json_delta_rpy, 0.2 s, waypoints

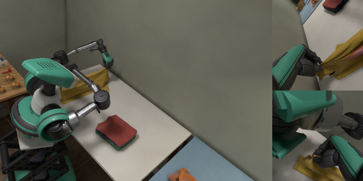R 231 244 166, 0 -1 -100, -27 96 -1, 0, tips 14 36 125, 21 50 125, 3 52 127, -13 47 122, -28 49 109. L 636 358 171, 14 3 -99, -28 96 -1, 0, tips 16 -38 125, 22 -54 126, 5 -50 127, -13 -47 122, -28 -49 109. Base. Camera -71 -1031 1197, 48 63 -61, 86 -48 18

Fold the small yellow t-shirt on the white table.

{"right": {"position": {"x": -2.0, "y": 6.3, "z": 6.6}, "rotation": {"roll": 0.2, "pitch": 0.0, "yaw": 0.0}, "thumb": {"thumb_x": 7.1, "thumb_y": 45.0, "thumb_z": -24.9}, "index": {"index_x": -2.8, "index_y": -25.2, "index_z": -13.1}, "middle": {"middle_x": 2.2, "middle_y": -14.4, "middle_z": -7.9}, "ring": {"ring_x": 0.0, "ring_y": -0.2, "ring_z": -0.1}, "little": {"little_x": 0.1, "little_y": -0.1, "little_z": 0.0}}, "left": {"position": {"x": -1.4, "y": 5.7, "z": 6.1}, "rotation": {"roll": 0.1, "pitch": 0.1, "yaw": 0.0}, "thumb": {"thumb_x": 5.6, "thumb_y": -43.9, "thumb_z": -25.7}, "index": {"index_x": -3.5, "index_y": 23.9, "index_z": -12.1}, "middle": {"middle_x": 0.5, "middle_y": 15.7, "middle_z": -9.3}, "ring": {"ring_x": 0.0, "ring_y": -0.7, "ring_z": 0.0}, "little": {"little_x": 0.0, "little_y": -0.7, "little_z": 0.0}}}
